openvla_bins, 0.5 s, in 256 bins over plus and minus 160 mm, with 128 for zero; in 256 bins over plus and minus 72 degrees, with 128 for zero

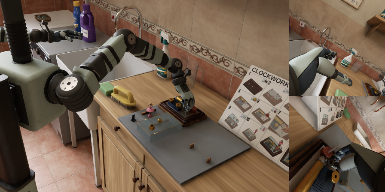R 195 54 1287, 0 85 53, 49 47 -74, 5, tips 12 29 104, 19 46 105, 5 47 105, -9 36 47. L -357 -307 1462, 93 32 -19, -33 47 -82, 81, tips 13 10 103, 18 -89 104, 3 -89 105, -11 -90 102. Base. Camera 761, 3 -86 -51

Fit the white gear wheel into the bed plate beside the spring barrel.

128 133 131 128 128 128 0 128 128 128 128 128 128 128 128 128 128 128 128 128 128 128 128 128 128 255 128 128 128 128 128 128 128 128 128 128 128 128 128 128 128
